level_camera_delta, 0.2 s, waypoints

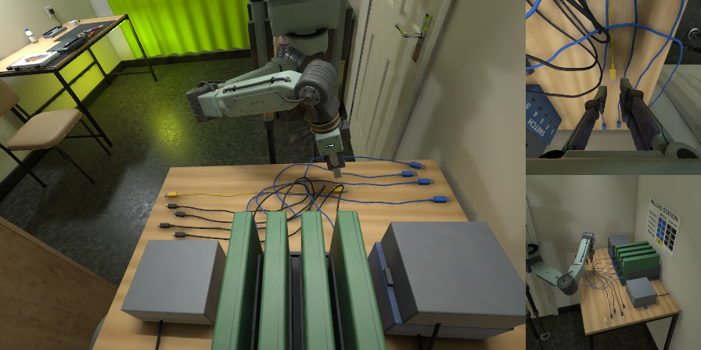R 138 490 448, 26 97 -2, 7 0 100, 21. Camera 592, -8 74 67, 99 11 0

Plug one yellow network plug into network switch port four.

R500540500
